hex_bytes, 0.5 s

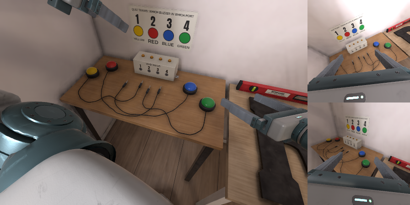R 289 360 314, -29 39 87, 96 13 27, 128. L -144 177 490, 40 67 63, 79 9 -60, 128. Base. Camera 641, 0 76 65, 100 1 0

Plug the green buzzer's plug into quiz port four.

8087F081B7FC7F27FC0007F47DD8097F77FF7F700080681C800
